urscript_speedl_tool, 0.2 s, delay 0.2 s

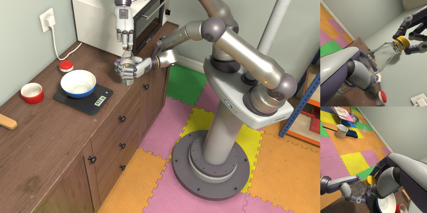R -68 746 989, -1 100 0, 10 1 -100, 20, tips 15 31 136, 24 71 138, 5 65 138, -11 28 71. L -110 858 1006, -98 -5 17, 17 -6 98, 5, tips 16 -41 133, 24 -67 135, 5 -58 134, -13 -66 133. Camera 997, 7 75 66, 100 -9 0

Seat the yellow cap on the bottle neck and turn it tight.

speedl(in_tool([0.000, 0.000, 0.000, 0.00, 0.00, 0.00]), a=5) # right
rq_move(242) # right
set_thumb([0.006, 0.009, -0.005]) # right
set_index([0.000, -0.004, -0.005]) # right
set_middle([0.000, 0.000, 0.000]) # right
set_ring([0.000, 0.000, 0.000]) # right
speedl(in_tool([0.000, 0.000, 0.000, 0.00, 0.00, 0.00]), a=5) # left
rq_move(254) # left
set_thumb([0.000, 0.000, 0.000]) # left
set_index([0.000, 0.000, 0.000]) # left
set_middle([0.000, 0.000, 0.000]) # left
set_ring([0.000, 0.000, 0.000]) # left
